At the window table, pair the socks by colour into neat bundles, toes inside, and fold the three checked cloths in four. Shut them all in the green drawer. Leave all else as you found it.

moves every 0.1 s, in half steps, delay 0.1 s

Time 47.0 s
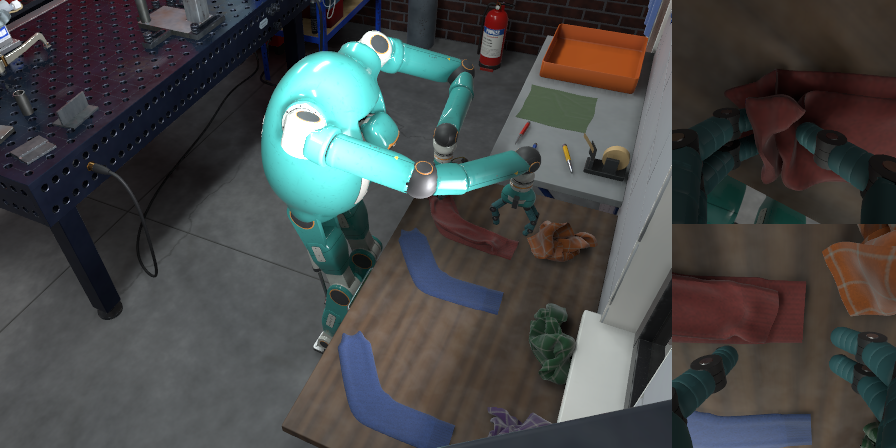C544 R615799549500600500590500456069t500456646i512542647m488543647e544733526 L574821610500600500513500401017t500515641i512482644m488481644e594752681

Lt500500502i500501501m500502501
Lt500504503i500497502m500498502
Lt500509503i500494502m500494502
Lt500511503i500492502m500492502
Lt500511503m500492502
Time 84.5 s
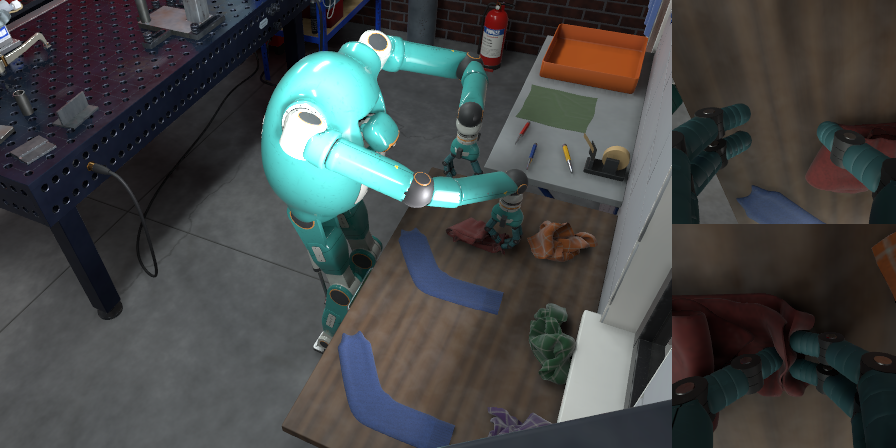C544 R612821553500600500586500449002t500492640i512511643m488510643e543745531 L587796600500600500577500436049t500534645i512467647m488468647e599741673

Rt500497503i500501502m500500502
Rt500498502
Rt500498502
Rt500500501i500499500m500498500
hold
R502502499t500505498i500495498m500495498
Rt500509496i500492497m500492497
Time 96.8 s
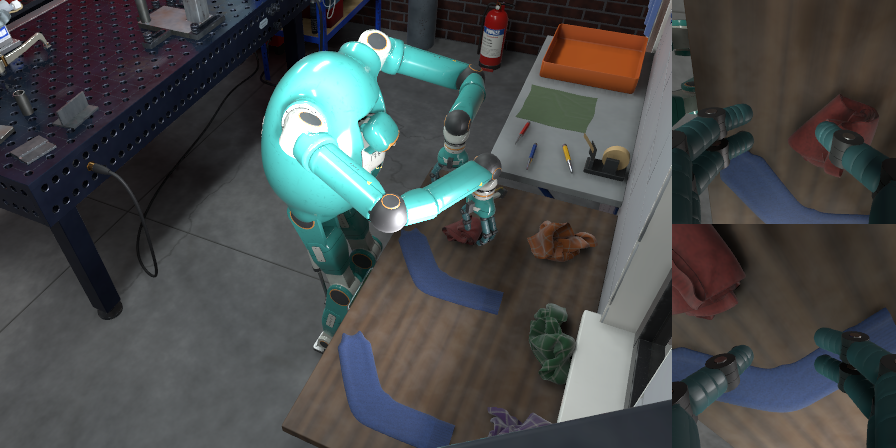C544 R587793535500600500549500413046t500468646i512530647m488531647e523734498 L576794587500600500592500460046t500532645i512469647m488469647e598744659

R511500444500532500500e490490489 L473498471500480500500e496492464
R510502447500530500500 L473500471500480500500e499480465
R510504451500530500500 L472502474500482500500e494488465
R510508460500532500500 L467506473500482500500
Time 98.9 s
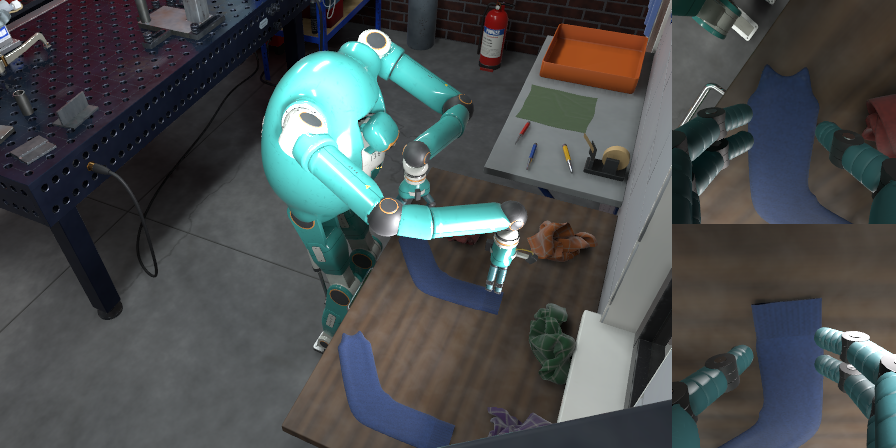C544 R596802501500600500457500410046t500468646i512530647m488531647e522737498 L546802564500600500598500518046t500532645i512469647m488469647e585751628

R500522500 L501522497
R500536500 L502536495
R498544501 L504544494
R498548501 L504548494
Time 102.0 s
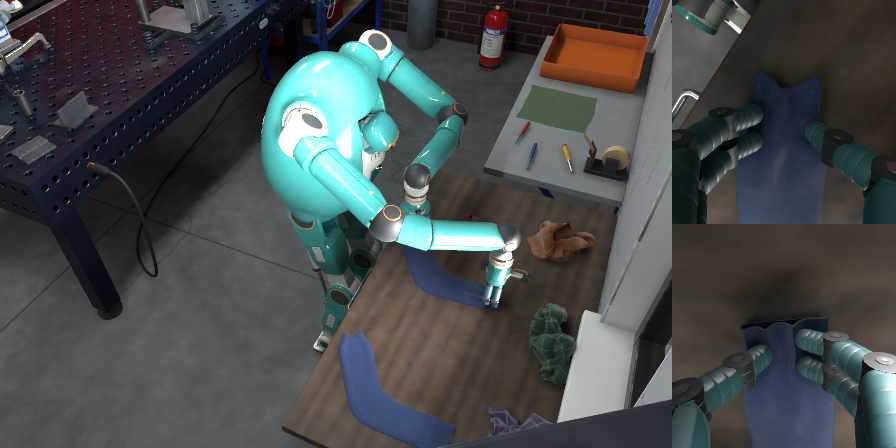C544 R595821501500600500458500409018t500482644i512517646m488518646e523745502 L547820563500600499598500517030t500524645i512477646m488476646e581759629

Rt500495501i500506500 Lt500489497i500509498m500510498
R500502500t500495501m500505500 Lt500495499i500505499m500506499
Rt500496501i500505500 Li500502500
Rt500502500i500499500m500499500 Lt500502501i500500501m500500501
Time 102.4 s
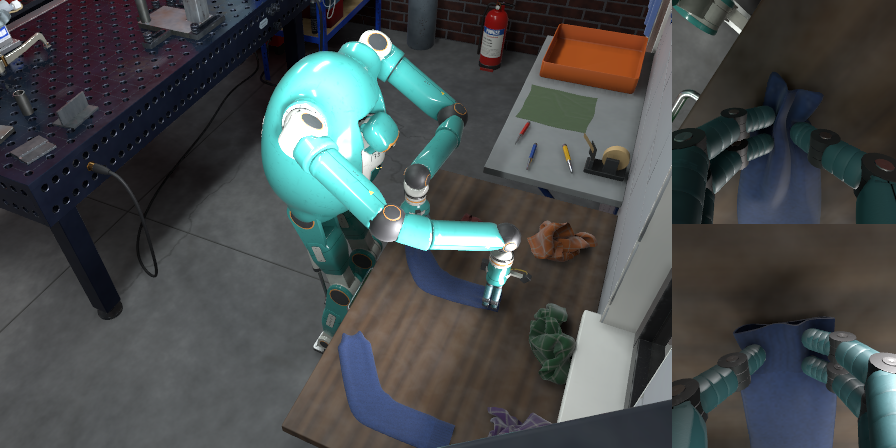C544 R595821501500600500457500409027t500477645i512522646m488521646e523745502 L547821563500600500598500517011t500513642i512486644m488486645e581759629

Rt500507498i500494499m500494499 Lt500504502i500497501m500497501
Rt500512496i500489498m500490498 Lt500507503i500495502m500495502
Rt500514495i500488497m500489497 Li500494502m500494502
Rt500508497i500493498m500493498 L500502500t500506502i500494502m500494502
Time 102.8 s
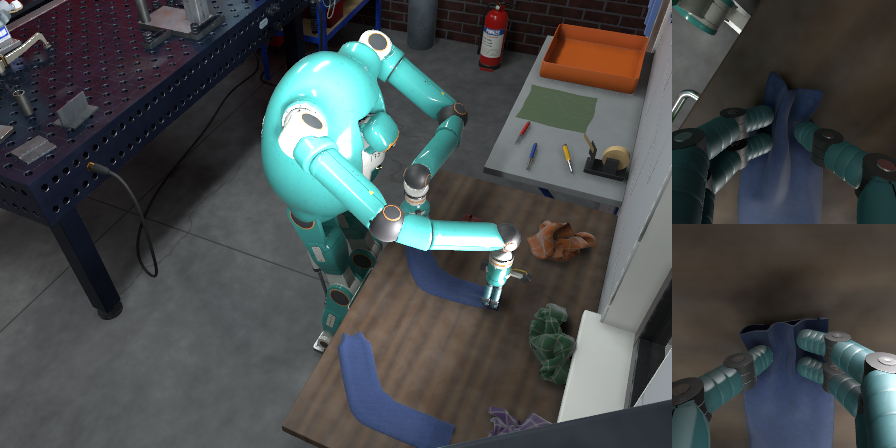C544 R595821501500600500458500409013t500485643i512515645m488515645e523746502 L547821563500600499598500517017t500518644i512484646m488484645e581759629

Rt500501501i500498500m500497500 Lt500505501i500495501m500495501
Ri500501501m500501501 Lt500501501i500499501m500499501
Rt500495503i500504502m500504502
Rt500493503i500506502m500506502 Lt500495498i500503499m500503499
Rt500492503i500506502m500506502 Lt500491497i500507498m500507498
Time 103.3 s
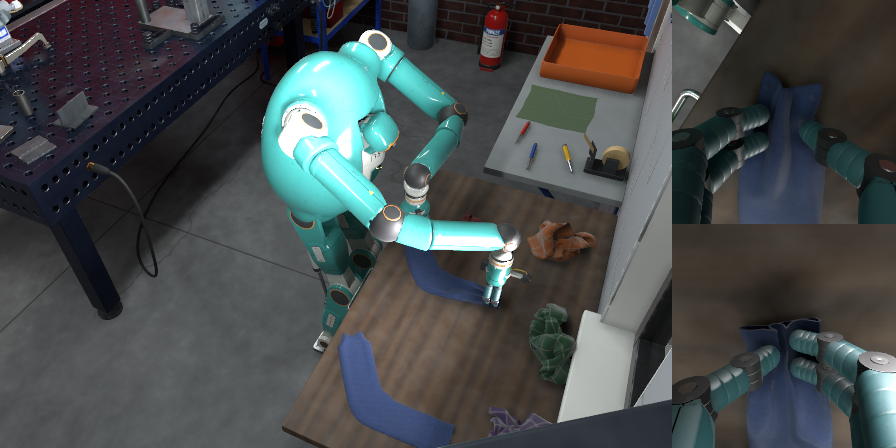C544 R595821501500600500458500409008t500487643i512513645m488513645e523746502 L547820563500600499598500517022t500520646i512481647m488481647e581759629

Ri500505502m500506502 Lt500491497
Rt500495501i500504501 Lt500496499i500504499m500504499
Rt500499501i500501501m500501501 Lt500494498i500505499m500505499
hold
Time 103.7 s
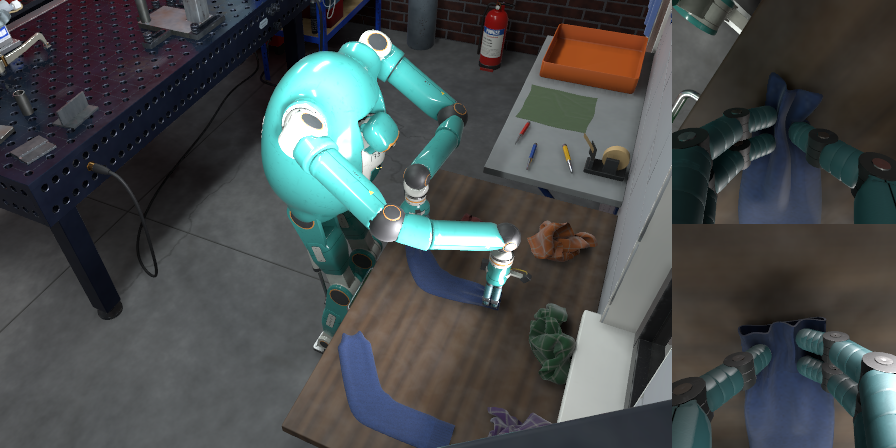C544 R595821501500600500458500409019t500481645i512517646m488517646e523746502 L547821563500600500598500517008t500512643i512487645m488487645e581759629

Rt500504499i500497499m500497499 Lt500491497i500508498m500508498
Rt500514495i500490497m500490497 Lt500491497i500508498m500507498
Rt500521491i500484494m500484494 Lt500494498i500506498
Lt500498500i500503500m500502500
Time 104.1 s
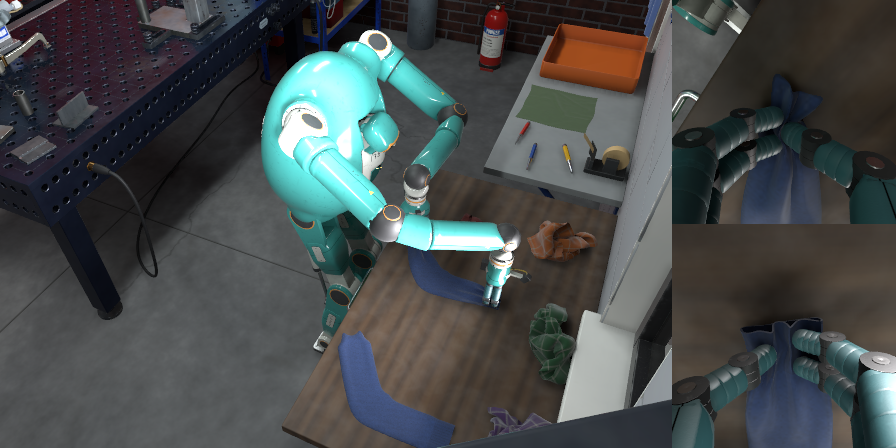C544 R595821501500600500458500409006t500489643i512512645m488512645e523746502 L547821563500600500598500517000t500507641i512492644m488492644e581759629

Rt500512494i500489496m500489496 Lt500497499i500504499m500503499
Rt500505498i500495499m500493498 Lt500497499
Rt500504499i500495499 L500502500t500491496i500508497m500508497
Lt500488494i500510495m500510496
Rt500509496i500490496m500492497 Lt500485492i500513494m500512495
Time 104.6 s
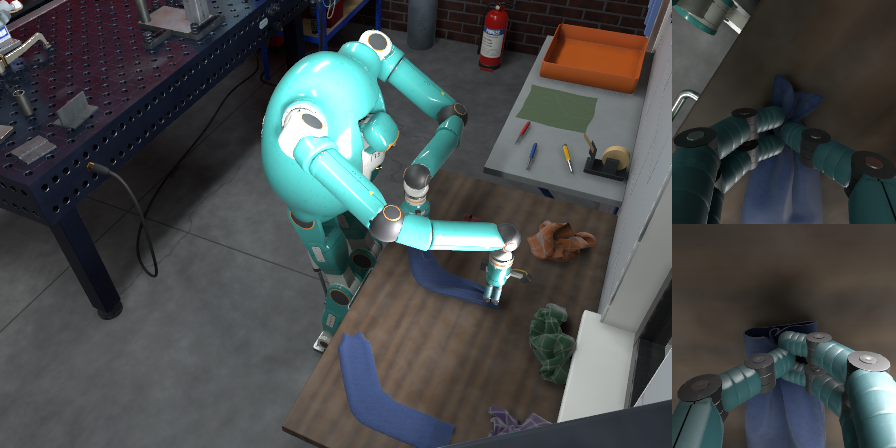C544 R595821501500600500458500409000t500500640i512504643m488503643e523746502 L547821563500600500598500517000t500506642i512493644m488494644e581759629

R500502500t500511495i500489495m500490496 Lt500484492i500513494m500512495
Rt500511494i500488495 Li500514494m500512495
Rt500511494m500490495
Ri500488494m500489495 Lt500484491m500513494
Rt500512493i500488494
hold
Ri500487494 Lm500513494
hold
Li500514493
hold
R500500500t500511495i500489495m500491496
R500498500t500502499i500496498m500497499
R500496500t500490504i500506502m500507502
R500492500t500486505i500510503m500510503
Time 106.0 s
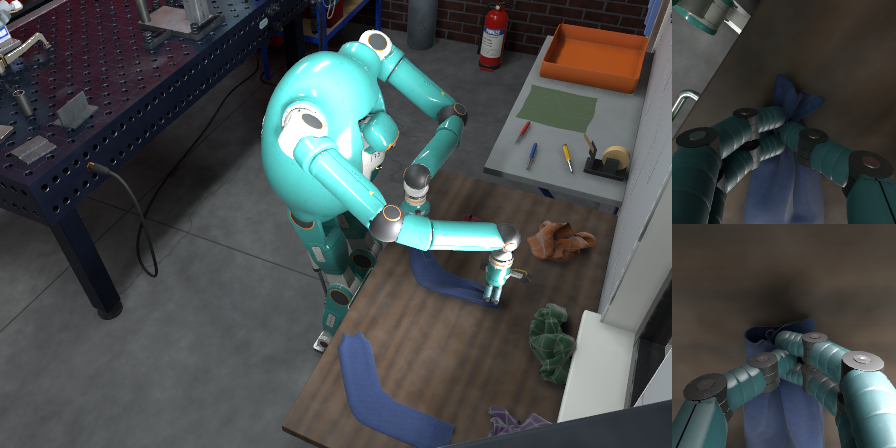C544 R595821501500600500458500409000t500501641i512502644m488502644e523746501 L547821563500600500598500517000t500506642i512493645m488494644e581759629

R500490500t500484504i500511502m500512502
R498490501t500489503
R498490501t500492500i500507500m500508500
R500490500t500496500
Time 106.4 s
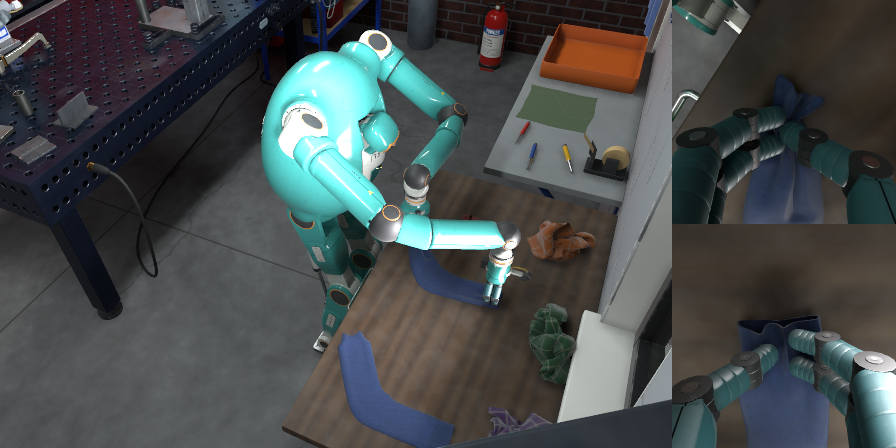C544 R595819501500600500458500409010t500485645i512513646m488512646e522745501 L547821563500600500598500517000t500506642i512493645m488494644e581759629

R500492500t500495500i500506500m500506500
hold
R497498499t500495500i500506500m500506500
hold
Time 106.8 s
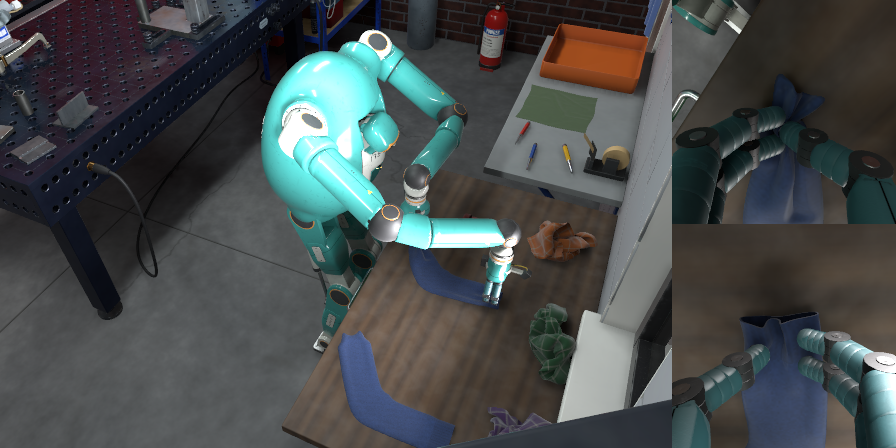C544 R595817501500600500458500409022t500480645i512519646m488519646e522744500 L547821563500600500598500517000t500506642i512493645m488494644e581759629

R500500500
hold
Rt500497500i500503500m500503500
hold
hold
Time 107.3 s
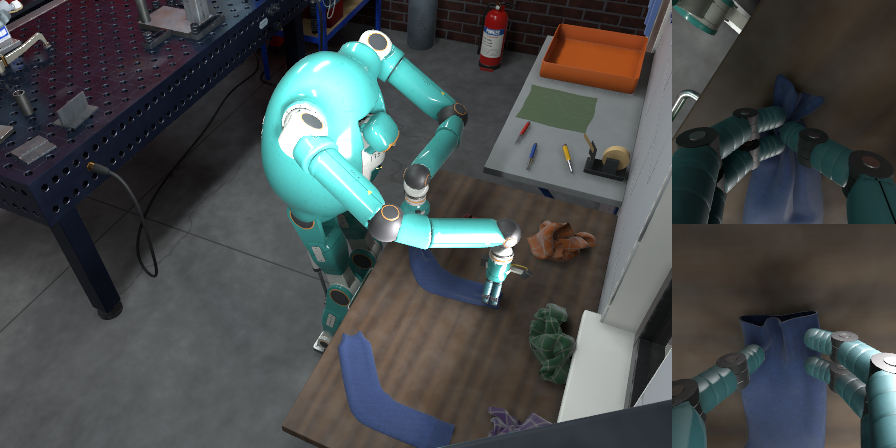C544 R595817501500600500457500409030t500476645i512523646m488523646e522744500 L547821563500600500598500517000t500506642i512493645m488494644e581759629

hold
Rt500497500i500503500m500503500
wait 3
Rt500497500i500503500m500503500
Rt500497500
hold
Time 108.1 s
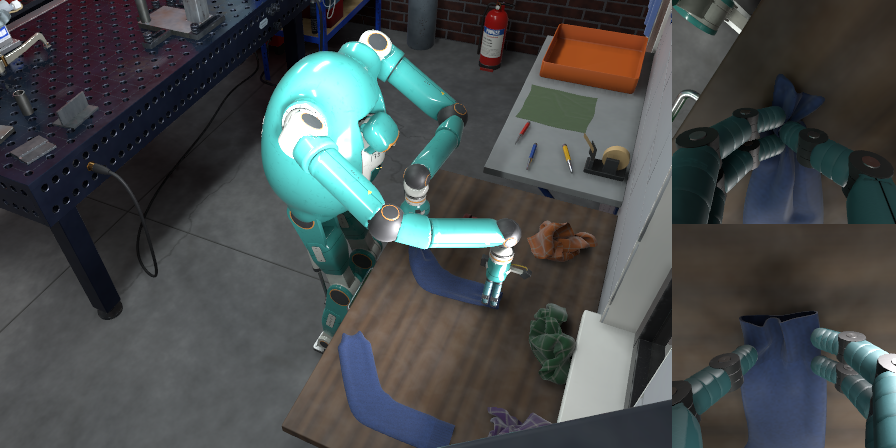C544 R595817501500600500458500409040t500471645i512528647m488528646e522744500 L547821563500600500598500517000t500506642i512493645m488494644e581759629

hold
Rt500497500i500503500m500503500
Rt500497500i500503500
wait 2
R500498500t500497500i500504500m500503500
Rt500497500i500503500m500503500
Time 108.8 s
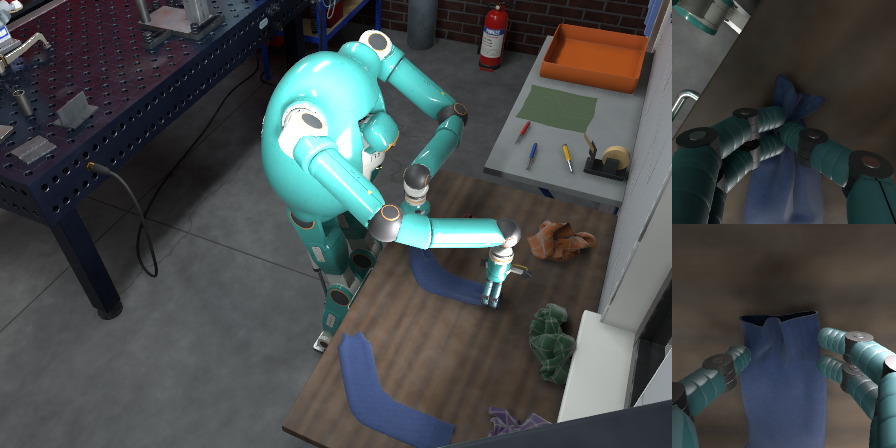C544 R595817501500600500458500409050t500466645i512533647m488533646e522744500 L547821563500600500598500517000t500506642i512493645m488494644e581759629

hold
hold
Rt500497500i500503500m500504500
Rt500497500
Ri500503500
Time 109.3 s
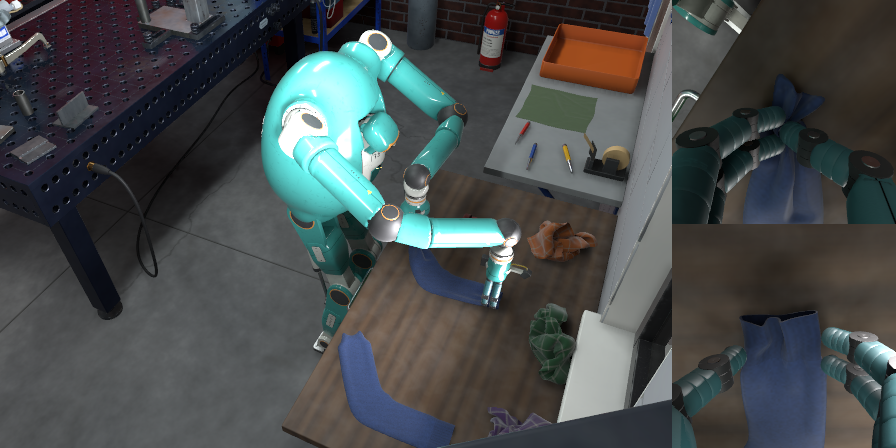C544 R595817501500600500458500409057t500462645i512536647m488537646e522744500 L547821563500600500598500517000t500506642i512493645m488494644e581759629

hold
Rt500497500i500503500m500503500
Ri500503500
R500502500
hold
R500504500
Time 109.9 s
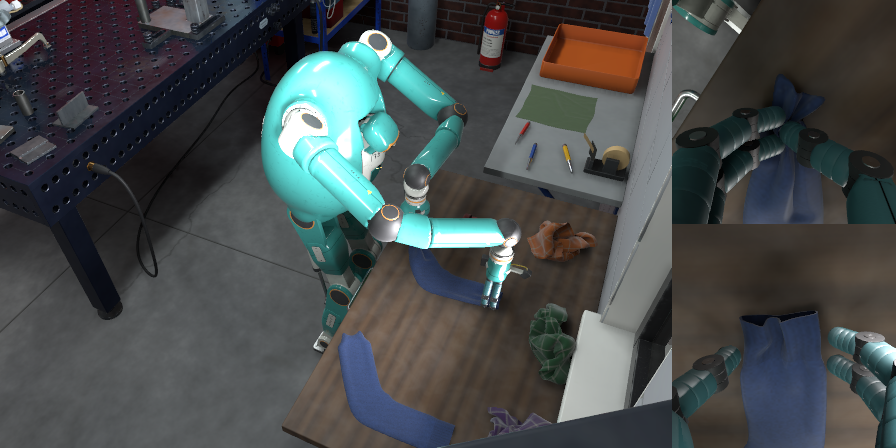C544 R595817501500600500458500409065t500459645i512540646m488541646e522744500 L547821563500600500598500517000t500506642i512493645m488494644e581759629

R500510500
R500514500
R500516500
R500514500
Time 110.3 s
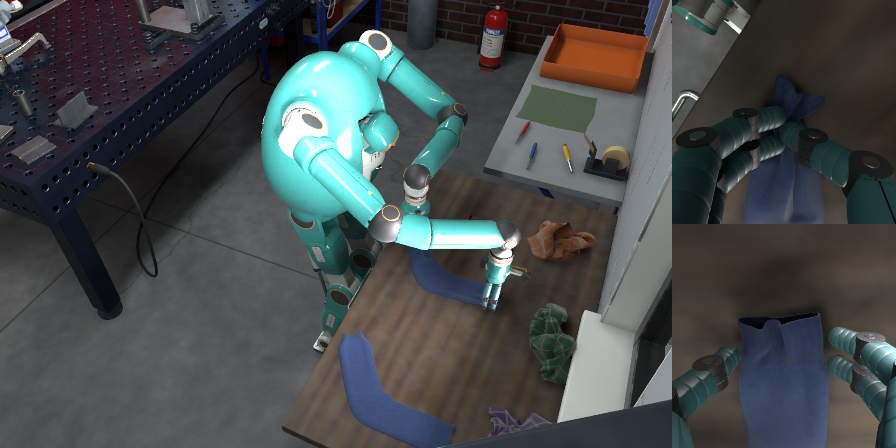C544 R595819501500600500458500409065t500458645i512541646m488541646e522745501 L547821563500600500598500517000t500506642i512493645m488494644e581759629

R500510500
R502506499
hold
hold
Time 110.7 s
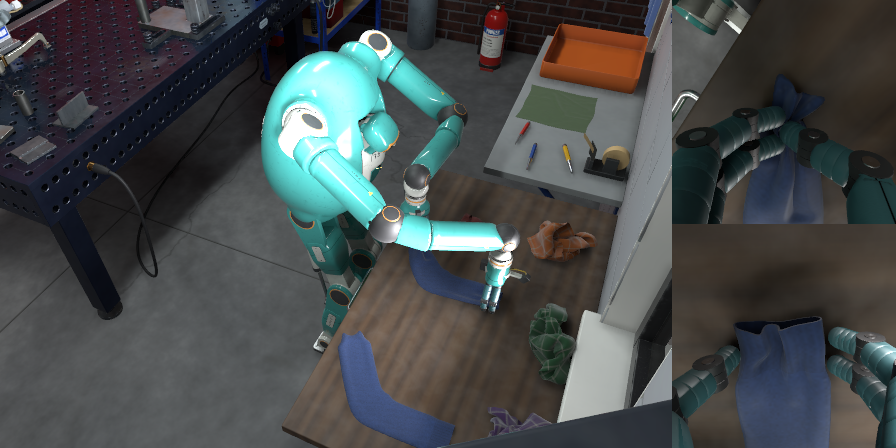C544 R595821501500600500458500409065t500458645i512541646m488541646e522746501 L547821563500600500598500517000t500506642i512493645m488494644e581759629

hold
Rt500503500i500498500m500498500
Rt500507500i500495500m500495500
Rt500513498i500490499m500490499
Rt500521496i500483498m500483498
Rt500523494i500480497m500481497
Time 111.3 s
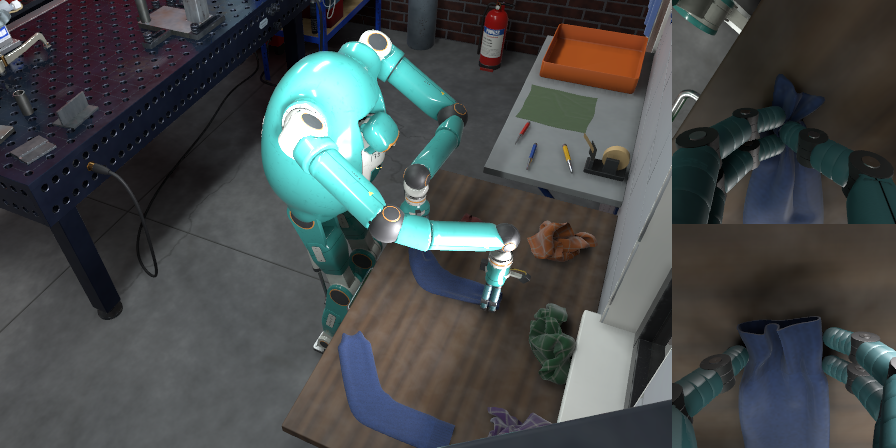C544 R595821501500600500458500409050t500467644i512535646m488534646e522746501 L547821563500600500598500517000t500506642i512493645m488494644e581759629

Rt500515497i500486498
Rt500505499i500494499m500494499
Rt500493503i500504501m500504501
Rt500485505i500511503m500511503
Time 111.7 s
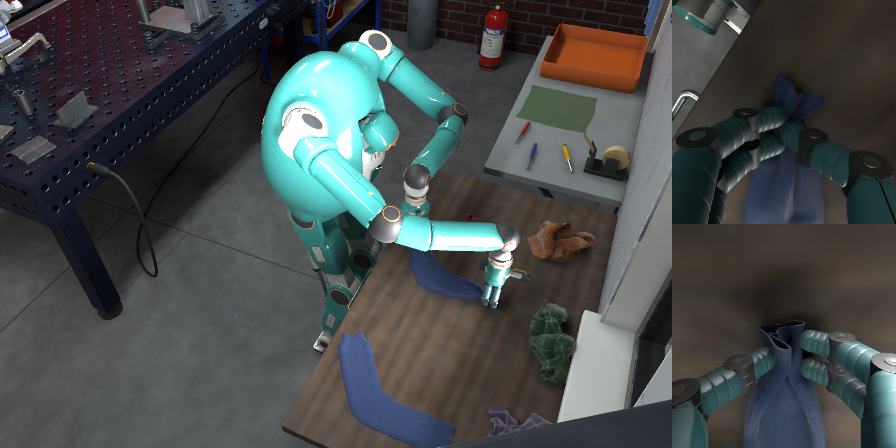C544 R595821501500600500458500409018t500485641i512519644m488519643e522746501 L547821563500600500598500517000t500506642i512493645m488494644e581759629

Rt500483504i500512503m500512503
hold
hold
Rt500498500i500503500
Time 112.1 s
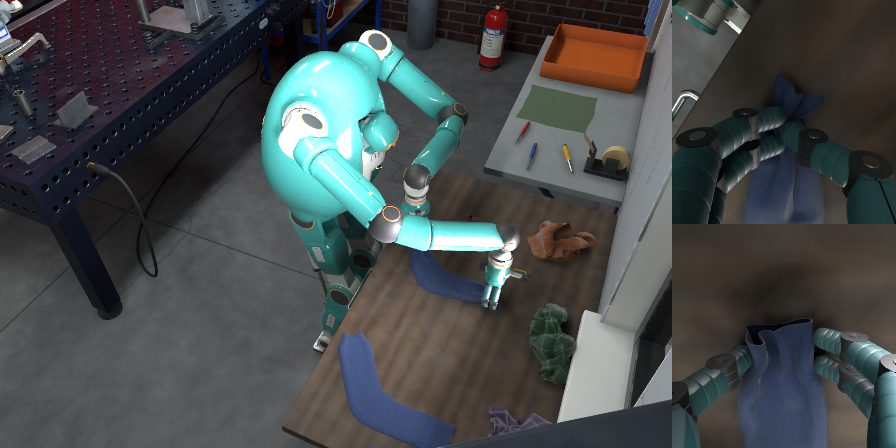C544 R595821501500600500458500409046t500468645i512530647m488531647e522746501 L547821563500600500598500517000t500506642i512493645m488494644e581759629

Ri500503500
R500502500t500502500i500498500m500498500
Rt500507499i500493499m500495499
Rt500512497i500489498m500491498
Rt500513497i500489498m500490498
Rt500511497i500490498m500490498
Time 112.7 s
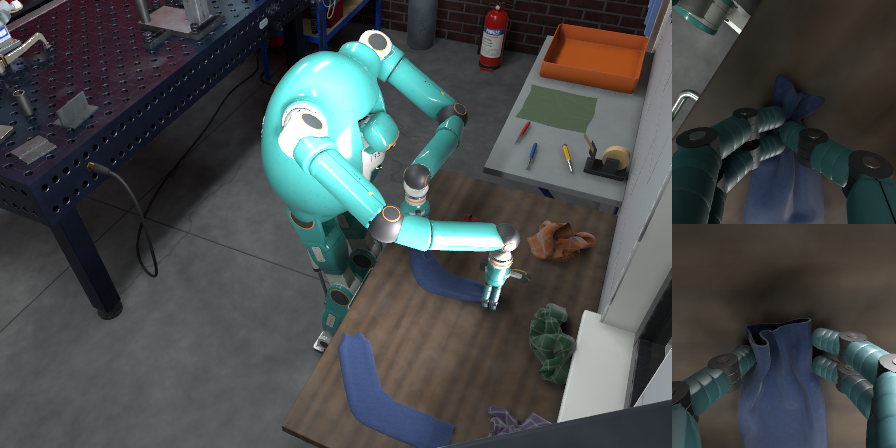C544 R595821501500600500458500409037t500473644i512526646m488527646e522746501 L547821563500600500598500517000t500506642i512493645m488494644e581759629

Rt500505500i500495500m500494500
Rt500501501
Rt500498502m500500501
Ri500500501
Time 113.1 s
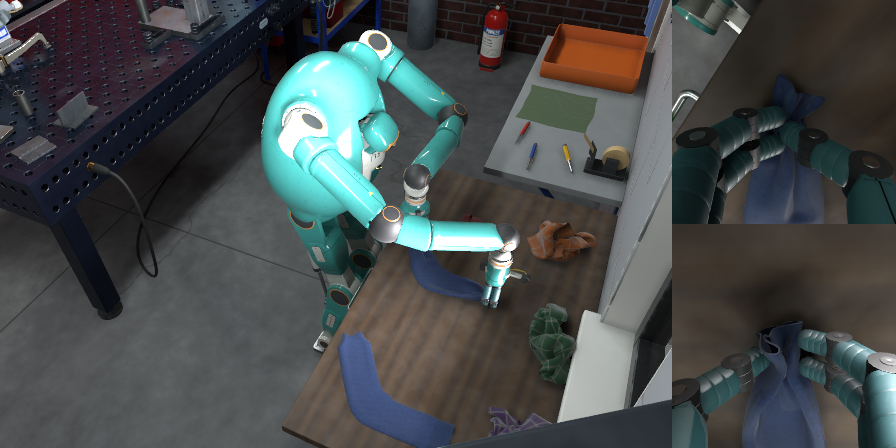C544 R595821501500600500458500409021t500481644i512518645m488519645e522746501 L547821563500600500598500517000t500506642i512493645m488494644e581759629

Rt500497501i500502501m500502501
Rt500497501i500503501m500502501
Rt500498501m500502501
Rt500501500i500499500m500499500
Rt500510497i500492498m500493498
R500502500t500518493i500485495m500487495
Rt500519493i500485495m500485495
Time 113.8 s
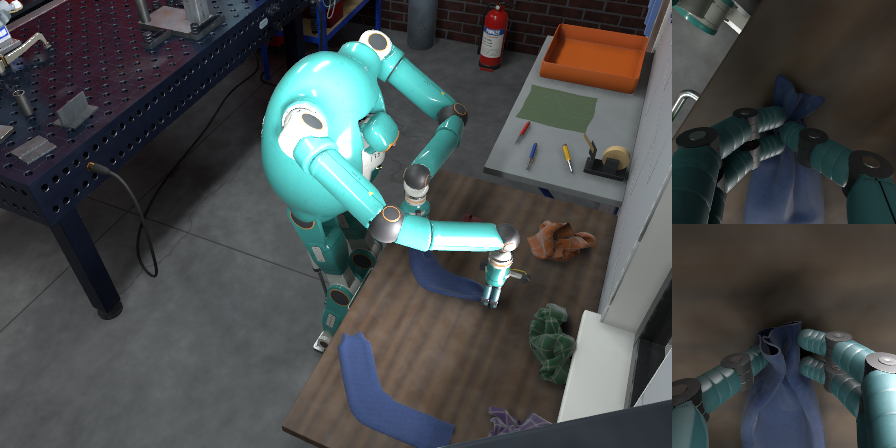C544 R595821501500600500458500409016t500483643i512516645m488517645e522746501 L547821563500600500598500517000t500506642i512493645m488494644e581759629

Rt500515494i500487496m500487496
Rt500508497i500492498m500492498
Rt500510496i500491497m500491497
Rt500509497m500492498
Rt500513494i500488496m500489496
Rt500514493i500488495m500488495
Rt500515493i500487495m500486495
Ri500487494
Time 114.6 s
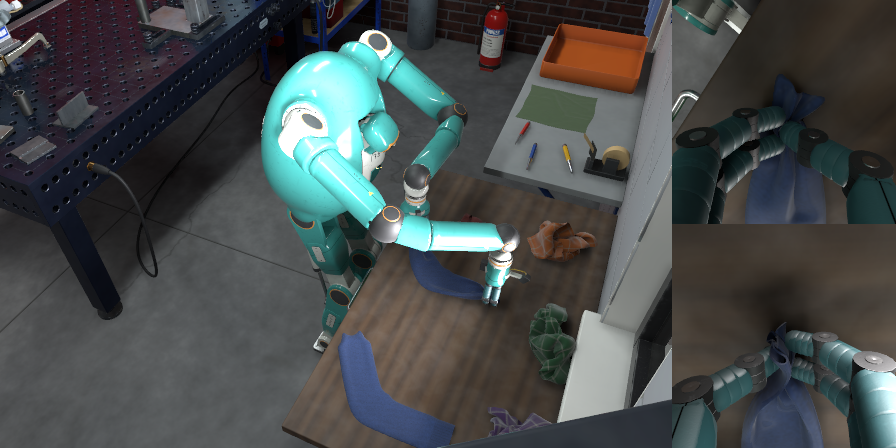C544 R595821501500600500458500409000t500492642i512508644m488510645e522746501 L547821563500600500598500517000t500506642i512493645m488494644e581759629

hold
Rt500516492i500486494m500486494
hold
hold
Rt500517491m500485493
hold
Ri500485493
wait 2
R500496500 L500496500
R500490500 L500490500
R500480500 L500482500
R500474500 L500478500
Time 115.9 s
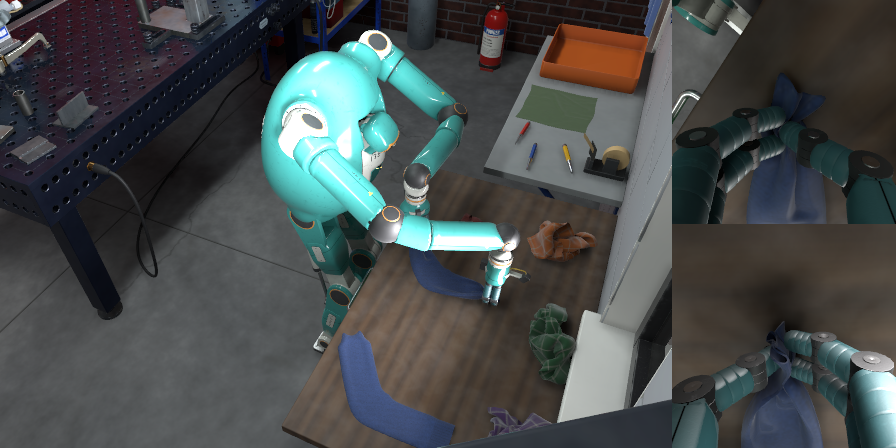C544 R595820501500600500458500409000t500492643i512508645m488509645e522746501 L547820563500600500598500517000t500505642i512493645m488494644e582759629

R499470498 L500474500t500484491
R500468500 L500468500
R500458500 L500458500m500513494
R500450500 L501450502
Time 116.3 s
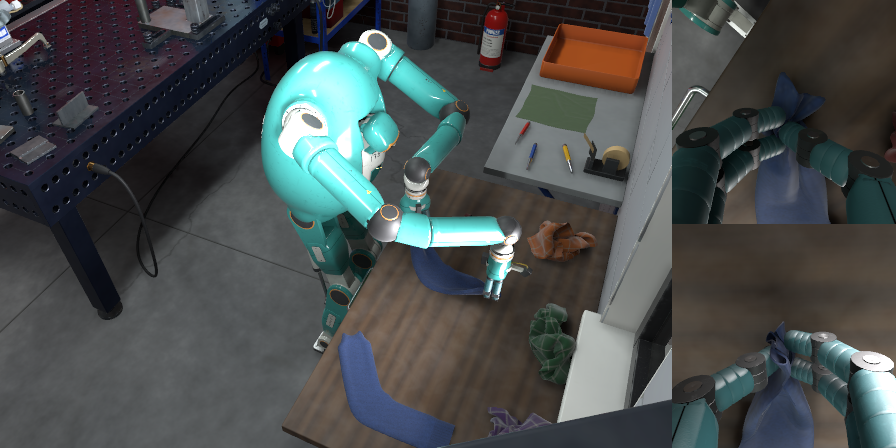C544 R595814501500600500458500409000t500492643i512508645m488509645e521743499 L547814563500600499598500518000t500505642i512493645m488494644e583756629

R500444500e497468490 L500446500
R498446501e498466492 L500444500t500484491i500515493
R499444498e498470492 L498444501
R500446500 L498446501e512460488
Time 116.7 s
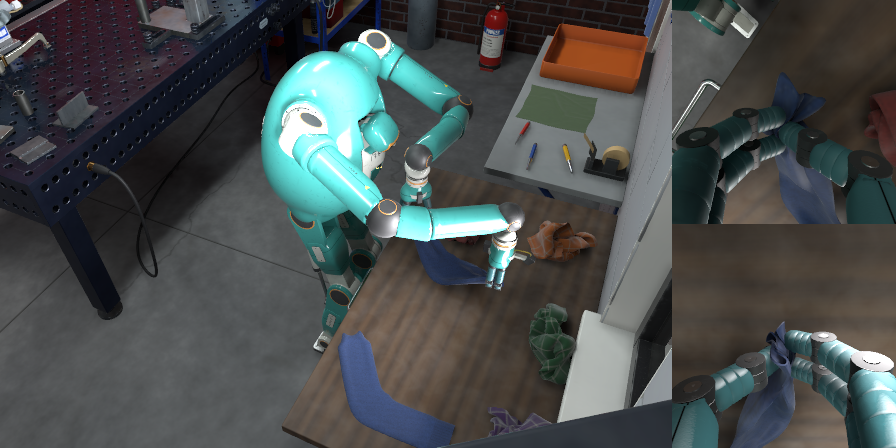C544 R595802501500600500457500409000t500492643i512508645m488509645e521736497 L547802563500600499598500518000t500505642i512493645m488494644e584751628

R498446501 L500446500e516446488
R500444500 L502444499e515438489
R500456500 L500456500e510448493
R500470500 L498470501e506462495
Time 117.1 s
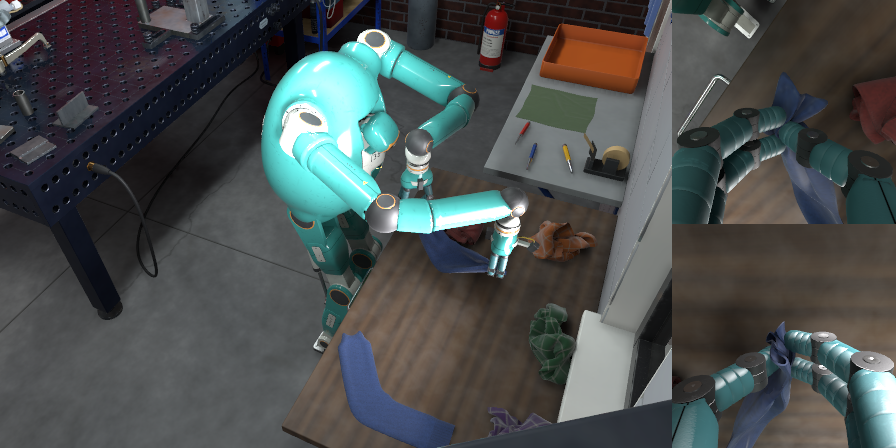C544 R595790501500600500458500409000t500492643i512508645m488509645e520731495 L547790563500600499598500518000t500505642i512493645m488494644e588740625

R500484500 L500484500
hold
hold
hold
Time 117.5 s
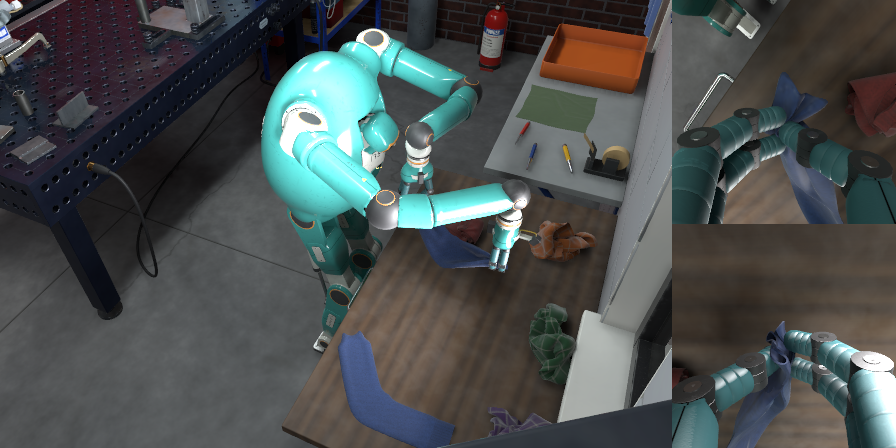C544 R595786501500600500458500409000t500492643i512508645m488509645e521729495 L547786563500600499598500518000t500505642i512493645m488494644e588735625

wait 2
B500498500
B500495500
B500492500
B500490500
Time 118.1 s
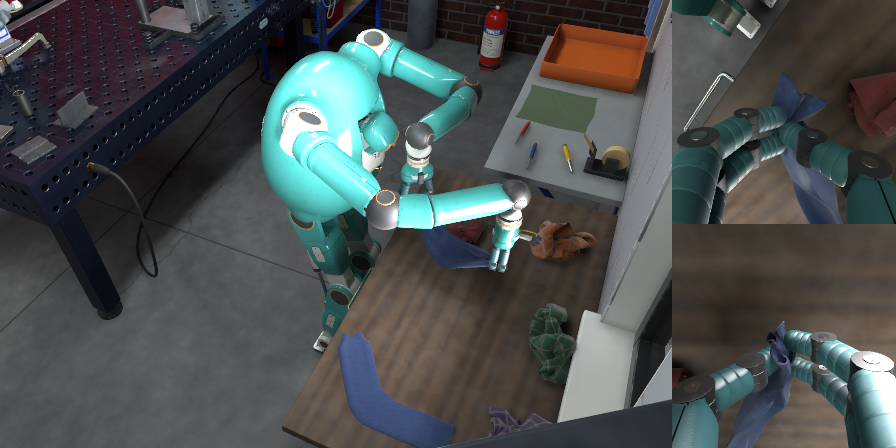C544 R595786501500600500458500409000t500492643i512508645m488509645e520729494 L547786562500600499598500518000t500505642i512493645m488494644e588735624

B500487500
B500484500
B500481500
B500479500
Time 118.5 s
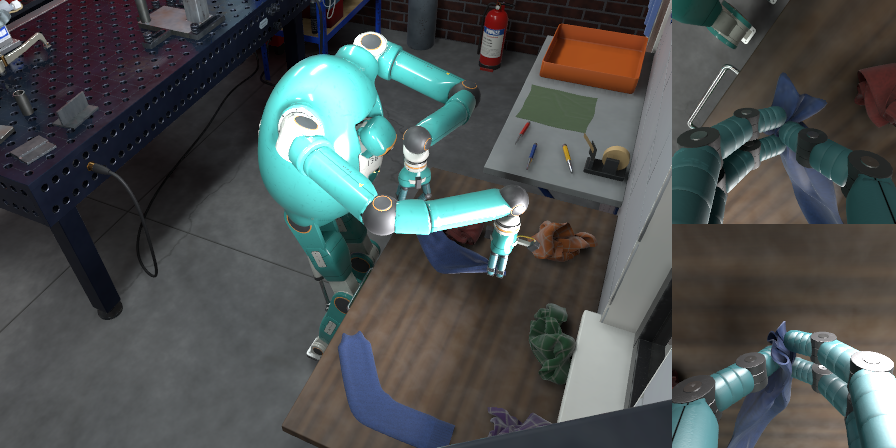C544 R592786495500600500458500409000t500492643i512508645m488509645e518729489 L545786557500600499598500518000t500505642i512493645m488494644e586735619

B500476500
B499474500
B499472499
B500470499
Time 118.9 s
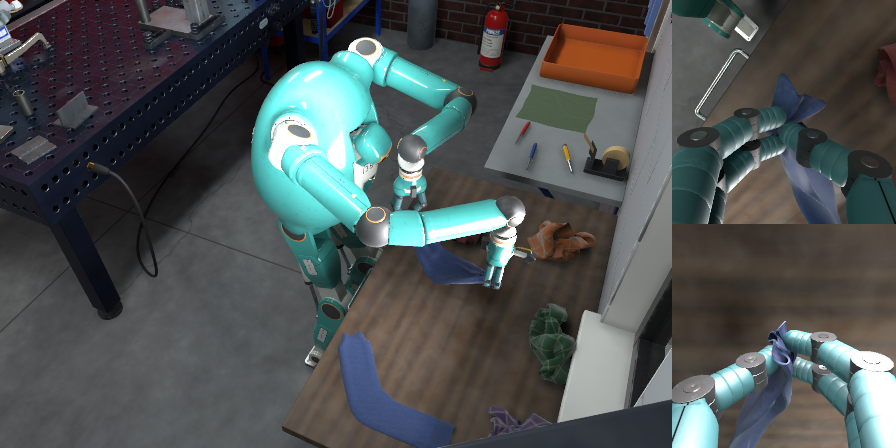C544 R588786486500600500458500409000t500492643i512508645m488509645e513729480 L540786548500600499598500518000t500505642i512493645m488494644e581735610

B500468500
B500467500
B500465500
B500464500
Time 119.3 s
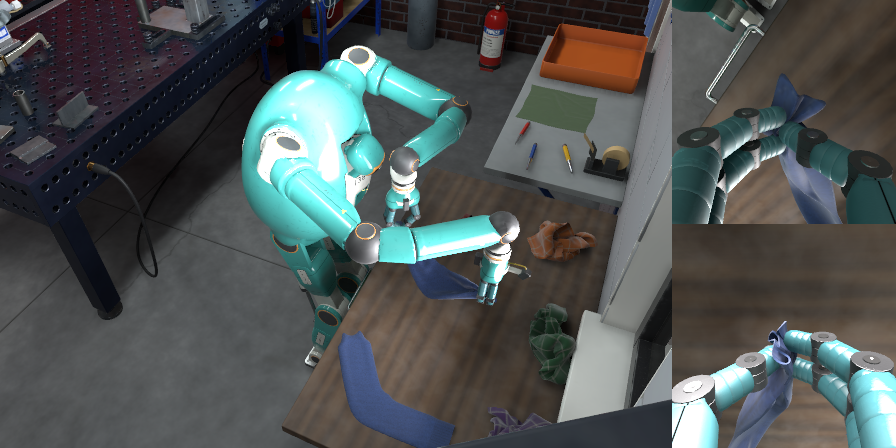C544 R582786473500600500457500410000t500492643i512508645m488509645e507729468 L534786535500600499598500518000t500505642i512493645m488494644e575735597

B499463500
B499462500
B500461500
B500460499
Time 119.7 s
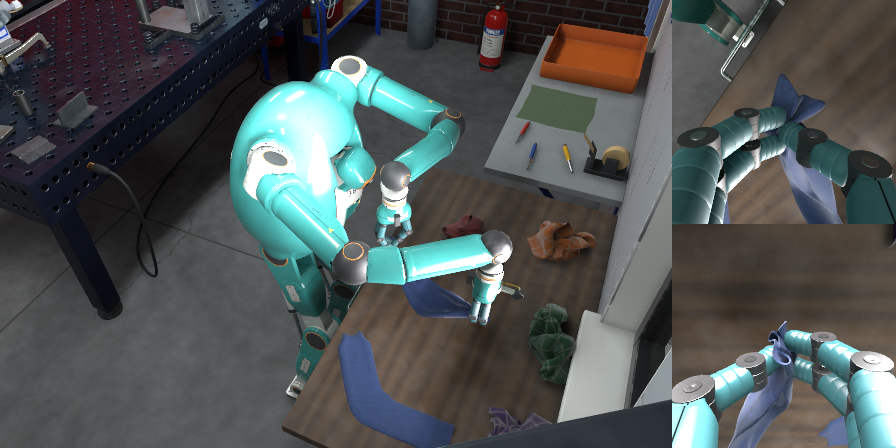C544 R575786459500600500457500410000t500492643i512508645m488509645e500729453 L527786521500600499598500518000t500505642i512493645m488494644e568735583

B500460499
B500460500
B499461500
B499461500
